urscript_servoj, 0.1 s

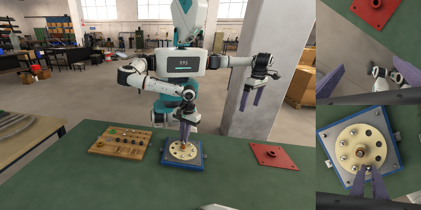R joints 89 20 -100 93 88 -80 121, 453 -55 39, 0 -1 -100, -74 -67 0, 15. L joints 98 76 -86 122 -82 99 -109, 360 340 167, 0 0 -100, 43 -91 0, 128. Torso joints 369. Base. Camera 1061 -263 539, -90 10 -43, 11 99 1
servoj([1.5542, 0.3508, -1.7492, 1.6221, 1.5415, -1.3951, 2.1160]) # right
rq_move(225) # right
servoj([1.7146, 1.3338, -1.5061, 2.1249, -1.4354, 1.7309, -1.8997]) # left
rq_move(0) # left
set_torso([0.369])
set_base([0.000, 0.000, 0.0000])

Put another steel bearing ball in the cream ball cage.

servoj([1.5396, 0.3469, -1.7557, 1.6130, 1.5284, -1.3832, 2.1134]) # right
rq_move(229) # right
set_base([0.000, 0.000, -0.0002])
